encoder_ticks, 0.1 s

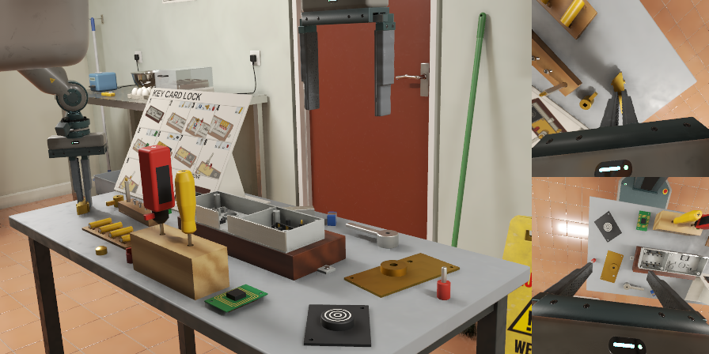R joints 121 29 -137 124 -81 51 -99, 493 -168 296, 0 0 -100, 0 100 0, 128. L joints 72 77 -121 93 -99 43 -104, 410 601 20, 0 0 -100, -82 58 0, 8. Torso joints 930. Base. Camera -209 -780 417, 64 73 -24, 74 -67 -5
3424,2375,491,3456,1126,2627,916,128,2871,2922,676,3106,917,2532,866,8,930,0,0,2048

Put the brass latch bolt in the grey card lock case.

3425,2376,491,3457,1125,2627,916,128,2900,2947,689,3167,886,2580,889,0,930,0,0,2048
